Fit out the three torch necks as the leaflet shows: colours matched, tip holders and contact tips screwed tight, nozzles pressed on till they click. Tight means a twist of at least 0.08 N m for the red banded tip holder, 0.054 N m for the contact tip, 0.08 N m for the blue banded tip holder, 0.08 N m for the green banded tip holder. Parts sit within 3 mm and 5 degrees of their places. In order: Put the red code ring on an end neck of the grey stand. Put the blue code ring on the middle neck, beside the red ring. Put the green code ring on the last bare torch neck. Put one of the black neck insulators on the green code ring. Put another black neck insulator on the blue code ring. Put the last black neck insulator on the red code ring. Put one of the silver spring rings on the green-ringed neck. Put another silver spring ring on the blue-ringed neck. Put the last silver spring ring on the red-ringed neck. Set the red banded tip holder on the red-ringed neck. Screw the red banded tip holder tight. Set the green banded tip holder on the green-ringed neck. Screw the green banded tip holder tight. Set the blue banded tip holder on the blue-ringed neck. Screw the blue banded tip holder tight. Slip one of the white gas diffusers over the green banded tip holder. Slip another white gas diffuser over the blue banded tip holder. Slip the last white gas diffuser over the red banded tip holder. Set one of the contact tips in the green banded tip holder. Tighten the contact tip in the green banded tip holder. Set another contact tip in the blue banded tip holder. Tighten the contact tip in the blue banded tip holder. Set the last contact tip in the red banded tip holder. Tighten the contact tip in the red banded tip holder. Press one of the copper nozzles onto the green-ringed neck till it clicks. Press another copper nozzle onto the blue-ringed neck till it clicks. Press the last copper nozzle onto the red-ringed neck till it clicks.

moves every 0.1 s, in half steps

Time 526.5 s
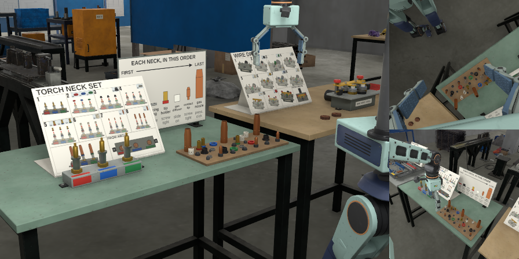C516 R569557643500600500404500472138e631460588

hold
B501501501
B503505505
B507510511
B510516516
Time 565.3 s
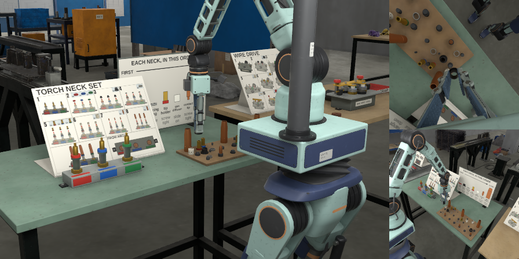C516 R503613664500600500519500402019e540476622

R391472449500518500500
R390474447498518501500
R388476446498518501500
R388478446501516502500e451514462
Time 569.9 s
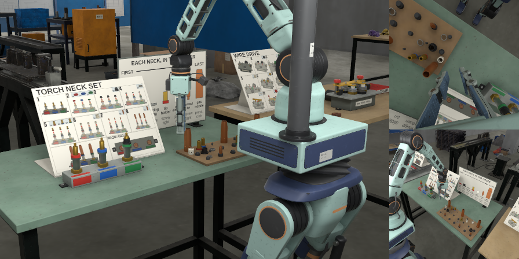C516 R494616664499600500491500400030e531480621

R589558553
R575556542
R553546530
R525530515
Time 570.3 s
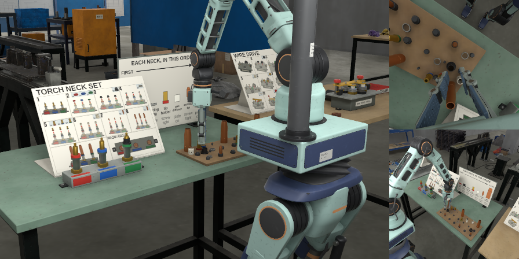C516 R510627674499600499491499400030e535485632

R511516507
R504508501
R502504501
R500502500
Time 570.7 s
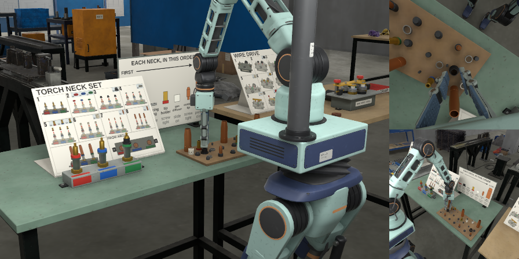C516 R512630674500600500491500400030e535486634

hold
hold
hold
R500508500
R500514500
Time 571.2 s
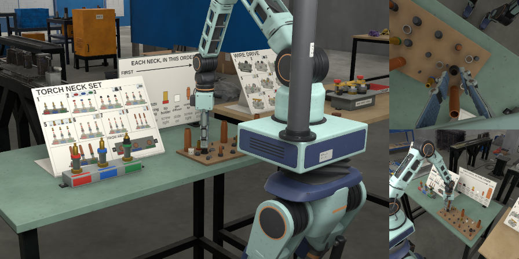C516 R511631674500600500491500400030e535487634

R500516500
R500512500
R500510500
R500506500
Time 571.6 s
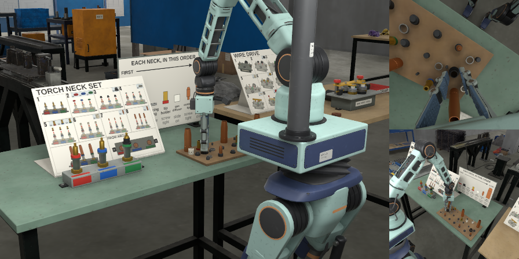C516 R511633674500600500491500400030e534488636

hold
hold
R500500500500500500470
hold
